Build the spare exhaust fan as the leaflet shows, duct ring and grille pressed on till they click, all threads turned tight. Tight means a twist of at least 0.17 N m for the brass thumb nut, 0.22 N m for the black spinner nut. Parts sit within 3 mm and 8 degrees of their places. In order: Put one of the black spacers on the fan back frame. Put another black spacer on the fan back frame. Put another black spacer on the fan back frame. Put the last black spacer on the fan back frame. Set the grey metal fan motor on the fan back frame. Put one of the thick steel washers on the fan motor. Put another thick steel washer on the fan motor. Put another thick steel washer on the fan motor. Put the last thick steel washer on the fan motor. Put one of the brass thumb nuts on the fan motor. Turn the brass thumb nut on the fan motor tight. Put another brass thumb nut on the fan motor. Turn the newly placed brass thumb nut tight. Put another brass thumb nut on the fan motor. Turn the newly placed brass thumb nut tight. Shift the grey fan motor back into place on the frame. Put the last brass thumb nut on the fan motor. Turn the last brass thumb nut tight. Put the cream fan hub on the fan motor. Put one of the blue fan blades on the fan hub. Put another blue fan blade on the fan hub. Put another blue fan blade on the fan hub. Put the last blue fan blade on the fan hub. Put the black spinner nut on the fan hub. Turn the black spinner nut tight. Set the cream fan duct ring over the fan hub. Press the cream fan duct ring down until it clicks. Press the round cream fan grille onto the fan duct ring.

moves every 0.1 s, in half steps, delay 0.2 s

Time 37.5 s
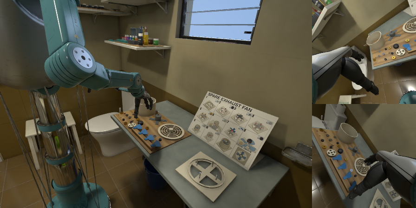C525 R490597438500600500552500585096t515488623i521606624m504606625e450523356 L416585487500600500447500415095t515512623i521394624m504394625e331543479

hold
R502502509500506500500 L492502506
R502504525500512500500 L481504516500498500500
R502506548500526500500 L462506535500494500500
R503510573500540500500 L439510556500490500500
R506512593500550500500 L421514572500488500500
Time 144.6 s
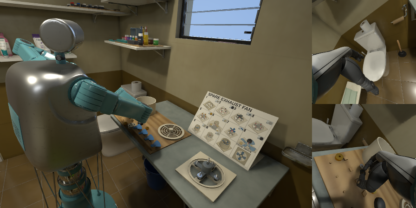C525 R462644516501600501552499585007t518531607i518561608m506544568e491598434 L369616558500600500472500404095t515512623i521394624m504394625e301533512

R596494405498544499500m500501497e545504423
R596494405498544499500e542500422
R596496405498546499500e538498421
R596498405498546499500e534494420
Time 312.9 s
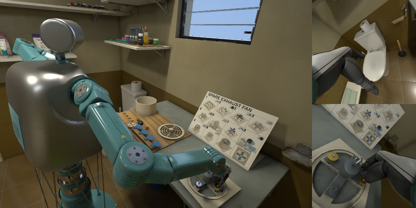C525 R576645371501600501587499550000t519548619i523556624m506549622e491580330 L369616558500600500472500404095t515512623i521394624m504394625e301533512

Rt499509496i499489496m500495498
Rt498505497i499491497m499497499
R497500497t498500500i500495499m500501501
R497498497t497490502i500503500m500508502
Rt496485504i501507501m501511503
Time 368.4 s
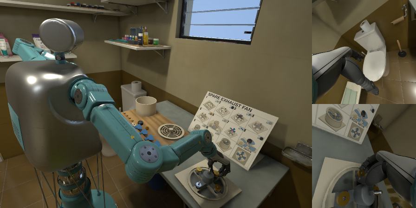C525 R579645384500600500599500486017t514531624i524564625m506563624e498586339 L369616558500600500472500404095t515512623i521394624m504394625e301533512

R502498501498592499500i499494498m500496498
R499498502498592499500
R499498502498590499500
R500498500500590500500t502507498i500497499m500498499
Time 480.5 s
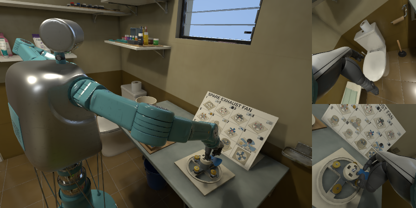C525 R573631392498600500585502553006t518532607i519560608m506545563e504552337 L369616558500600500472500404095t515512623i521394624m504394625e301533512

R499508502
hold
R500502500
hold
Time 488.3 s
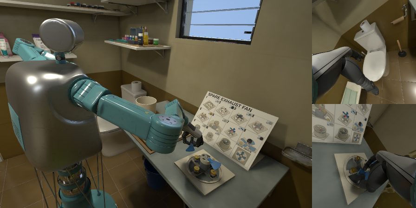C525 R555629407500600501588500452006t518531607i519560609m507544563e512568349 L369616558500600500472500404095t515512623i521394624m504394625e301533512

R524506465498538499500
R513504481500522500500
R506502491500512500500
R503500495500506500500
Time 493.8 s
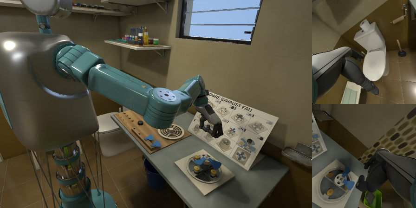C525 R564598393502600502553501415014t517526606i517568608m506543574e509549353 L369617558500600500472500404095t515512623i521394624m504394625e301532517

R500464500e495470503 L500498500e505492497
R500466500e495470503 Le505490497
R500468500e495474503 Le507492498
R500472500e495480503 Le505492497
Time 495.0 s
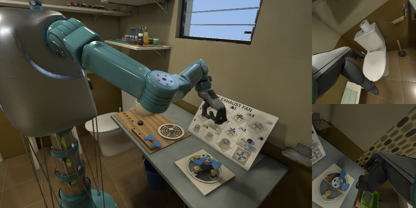C525 R565583393502600502553501415014t517526606i517568608m506543574e507538355 L369617558500600500472500404095t515512623i521394624m504394625e304528516

R499498502
R498498516
R495496536
R486496567500498500500
R477496593e517506569
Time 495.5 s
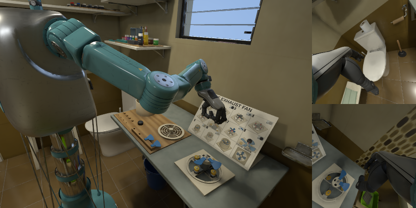C525 R564583394502600502553501415014t517526606i517568608m506543574e507539356 L369616558500600500472500404095t515512623i521394624m504394625e304528516

R468496612499498502500e527476576
R459498615e531456577
R447502612500498500500e525456575
R435508605500496500500e516466573
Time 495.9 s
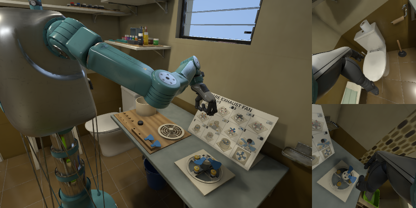C525 R560582412501600502554501416014t517526606i517568608m506543574e510539369 L369616558500600500472500404095t515512623i521394624m504394625e304528516

R421518593e508474570
R412530580499498502500e501486565
R407548562499498502500e492508554
R405564545499498502500e484530543
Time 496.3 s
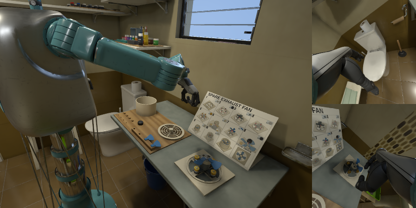C525 R546584434501600502556501417014t517526606i517568608m506543574e514532384 L369616558500600500472500404095t515512623i521394624m504394625e304528516

R409578530499498502500
R414588520499498502500
R418594513499498502500
R421598508
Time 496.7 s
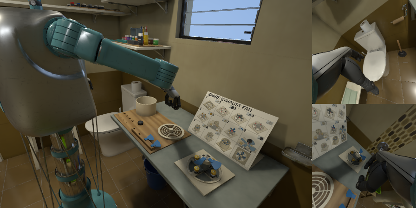C525 R527597444501600501557500418014t517526606i517568608m506543574e511536394 L369617558500600500472500404095t515512623i521394624m504394625e304528516

R423600502500498500500
R426600499e462550519
R431596496
R439588496499498502500
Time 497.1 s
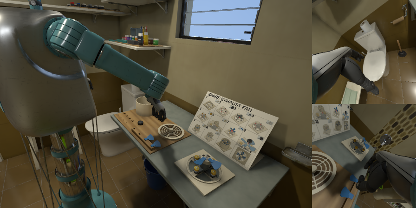C525 R510617446500600500558500418014t517526606i517568608m506543574e503549399 L369616558500600500472500404095t515512623i521394624m504394625e304528516

R455566496
R472542497
R486520498
hold
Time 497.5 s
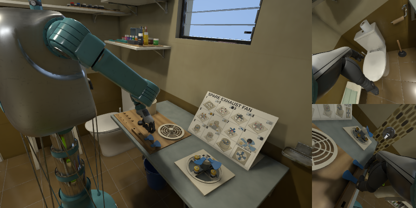C525 R497635445500600500559500419014t517526606i517568608m506543574e495558403 L369616558500600500472500404095t515512623i521394624m504394625e304528516

hold
hold
R500512500
R500526500501502498500
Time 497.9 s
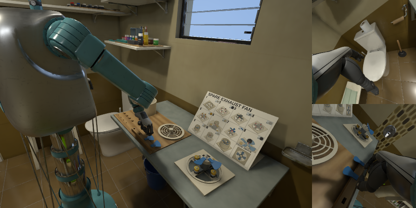C525 R495638445500600500559500419014t517526606i517568608m506543574e493559403 L369616558500600500472500404095t515512623i521394624m504394625e304528516

R500536500
R500540500
R498536499
R500528500t500503500i500497500
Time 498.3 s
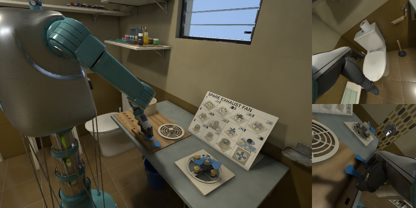C525 R495644445501600500558500418014t517526606i517568608m506543574e491561404 L369616558500600500472500404095t515512623i521394624m504394625e304528516

R500518500t500505500i500495500
hold
R500502500i501495500
Ri501495500
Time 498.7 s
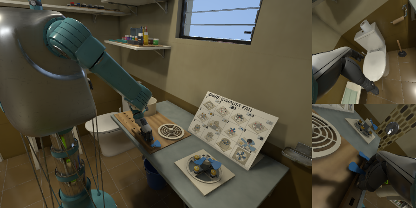C525 R495649445501600500558500419009t517529606i518564608m507543574e488563406 L369616558500600500472500404095t515512623i521394624m504394625e304528516

Rt501502500i501495500
Rt500497500i500495500
Rt500500499i500499499
Rt500504498i500497498m500500498
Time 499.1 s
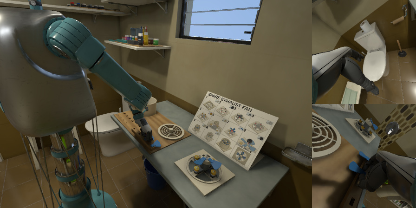C525 R495649445501600500558500419006t517531607i518560608m507543574e488564406 L369616558500600500472500404095t515512623i521394624m504394625e304528516

Rt501507497i501495496m500500497
Ri501494496m500500497
R500498500t501507497i502491496m500500497
R500488500m500500497e510490501
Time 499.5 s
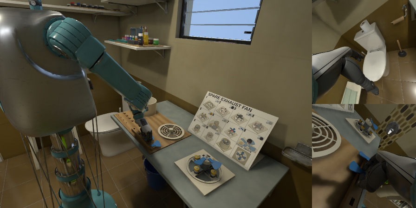C525 R495649445501600500558500419005t518531607i518560608m507543572e488564406 L369616558500600500472500404095t515512623i521394624m504394625e304528516

R500476500m500500497
R502466499i501492496m500500497
R507462496499496502500
R523460485500486500500t500507496m500500497
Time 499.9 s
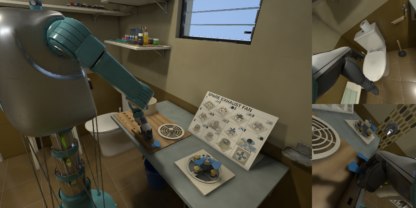C525 R495646445501600500558500419005t518531607i519559608m507543569e489562405 L369616558500600500472500404095t515512623i521394624m504394625e304528516

R540458475500474500500
R567456460500460500500m500500497
R589456447500446500500e566438416
R601462438500436500500
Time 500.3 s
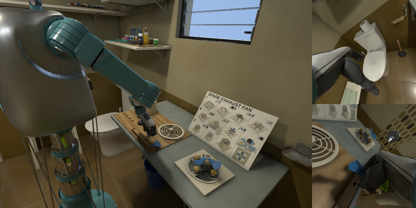C525 R501637442500600501569500427005t518531607i518559608m507543565e496558399 L369616558500600500472500404095t515512623i521394624m504394625e304528516

R605470433499432502500m500501499
R607480431500432500500
R609488432500432500500e519432397
R609494432500430500500e508438409
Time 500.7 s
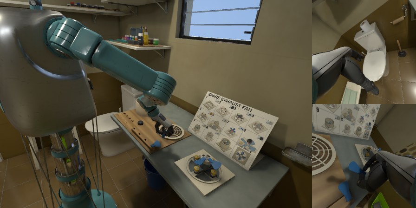C525 R523629428500600500594500466006t518531607i518559608m507544563e508544379 L369616558500600500472500404095t515512623i521394624m504394625e304528516

R611498432500430500500e499446419
R612502430500430500500e494458436
R607506433502432501500e494472459
R592508444502442501500e498486485
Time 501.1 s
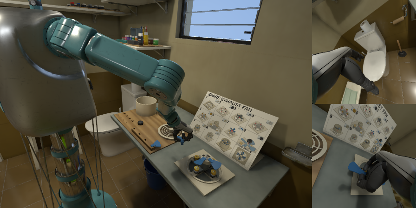C525 R546629414499600500599501516006t518531607i518559608m507544563e511532360 L369616558500600500472500404095t515512623i521394624m504394625e304528516

R574506456502456499500e503494505
R551504472502470499500
R531502484501482498500
R517500492501490498500
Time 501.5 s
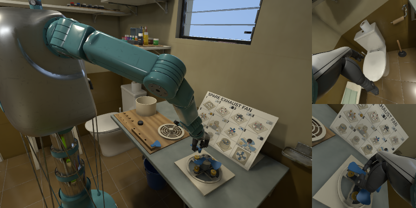C525 R563630403499600500586500552006t518531607i518559608m507544563e511527356 L369616558500600500472500404095t515512623i521394624m504394625e304528516

R509500496500496500500
R504500499500498500500
R502500501
hold
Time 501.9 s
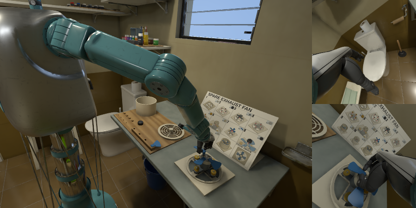C525 R567630402500600500582500558006t518531607i518559608m507544563e511527358 L369616558500600500472500404095t515512623i521394624m504394625e304528516

hold
R501502498501500502500
R501504498504498507500
R502504501507498512500
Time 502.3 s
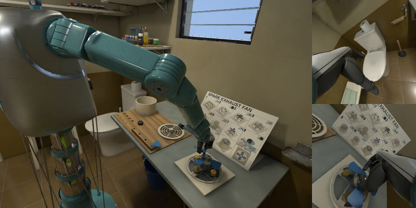C525 R567630402500600500582500558006t518531607i518559608m507544563e511528358 L369616558500600500472500404095t515512623i521394624m504394625e304528516

R502506501509498513500
R502506499506498510500
R501508498504498507500
R502508501
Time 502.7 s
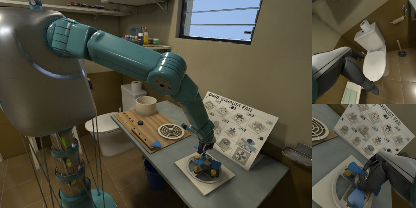C525 R567631402492600505581503559006t518531607i518559608m507544563e513527362 L369616558500600500472500404095t515512623i521394624m504394625e304528516

R500508500
R500506500
hold
R500500500
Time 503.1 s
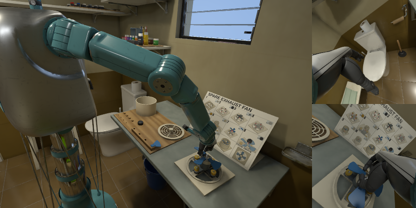C525 R567633402490599507580504560006t518531607i518559608m507544563e513529365 L369616558500600500472500404095t515512623i521394624m504394625e304528516

Rt499508495m500501499
hold
R500504500t500510494i502490495
R500510500t500511493i502489494
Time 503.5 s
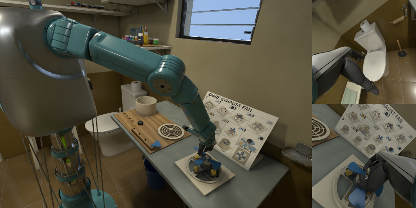C525 R567633402490599507580504560006t518531607i518560608m507545563e513529365 L369616558500600500472500404095t515512623i521394624m504394625e304528516

R502514501t500506497i501494497
R502510501t500499500i499500500
Ri500501500
R500502500t500498500i500502500
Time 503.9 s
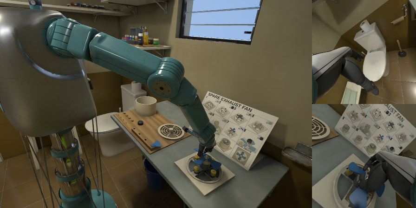C525 R567635402490599507580504560006t518532607i518560609m507545562e512531366 L369616558500600500472500404095t515512623i521394624m504394625e304528516

R500494500t500497500i500503500
R500480500t500494501i499507499m500499505
R491460502498508499500t500496499m500498507
R474446512498520499500m500499508
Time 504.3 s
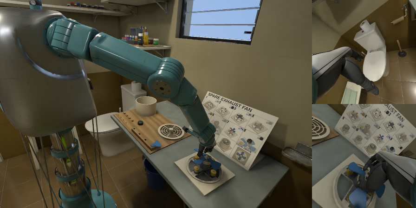C525 R567634402490599507580504560010t518529607i518562609m507545562e512531366 L369616558500600500472500404095t515512623i521394624m504394625e304528516

R446454523498536499500t500500499m500500506
R422472535498554499500m500500505
R410486544497566497500e490508477
R401494552495574497500e505518522
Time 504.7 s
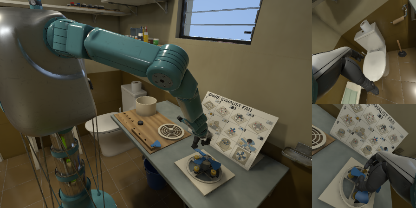C525 R560625405492599507590505543015t518526606i517568608m507544572e512522357 L369616558500600500472500404095t515512623i521394624m504394625e304528516

R394500557495580497500e514530557
R388510555492582498500e514546587
R387518553492582500500e508558610
R389532551491580502500e495568621
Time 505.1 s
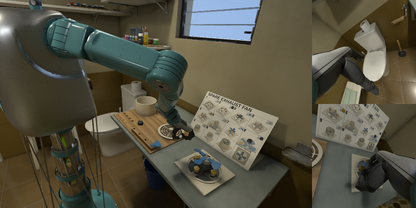C525 R539624416498600508599503489015t518526606i517568608m507543574e512525358 L369617558500600500472500404095t515512623i521394624m504394625e304528516

R395544551491576502500e481574619
R403552546493570502500e467574607
R417550540493560502500
R441538528495542503500
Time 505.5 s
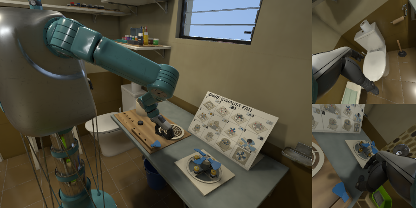C525 R517631426501600503578501438015t518526606i517568608m507543574e511539381 L369617558500600500472500404095t515512623i521394624m504394625e304528516

R464524517498524501500
R486512507500512500500
R497504503500504500500
hold
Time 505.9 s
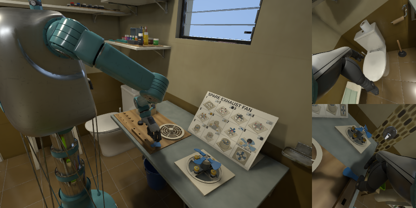C525 R506638431501600500558500419015t518526606i517568608m507543574e504549394 L369616558500600500472500404095t515512623i521394624m504394625e304528516

R500500500
hold
R501508498
R499520498
R498532499
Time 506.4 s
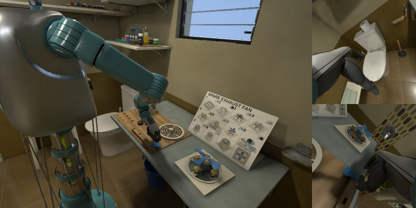C525 R506638431500600500558500418015t518526606i517568608m507543574e504550395 L369616558500600500472500404095t515512623i521394624m504394625e304528516

R498540499500498500500
R499540498
R498534499i500499500
R500522500t500505500i500495500
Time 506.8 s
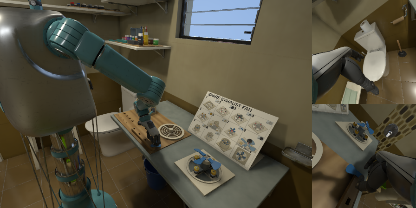C525 R505645431500600500558500419015t518526606i517568608m507543574e501553396 L369616558500600500472500404095t515512623i521394624m504394625e304528516

R500512500
Ri501495500
Rt500502500i501495500
Rt500502500i501495500
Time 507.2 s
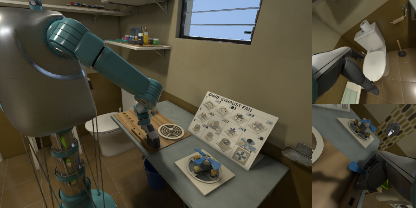C525 R505649431500600500558500419009t518530606i518563608m507543574e499555397 L369616558500600500472500404095t515512623i521394624m504394625e304528516

Rt500502500i500495500
Rt500499499i500499499
Rt500503498i500497498m500500499
Rt500506497i501494496m500500497
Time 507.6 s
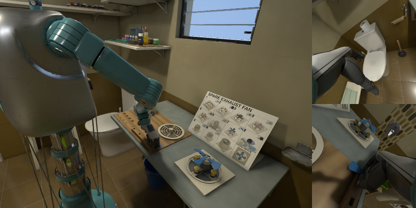C525 R505649431501600500558500419006t517531607i518559609m507543574e499555397 L369616558500600500472500404095t515512623i521394624m504394625e304528516

R500498500
R500488500m500500497
R500476500m500500497
R500466500m500500497e518478494
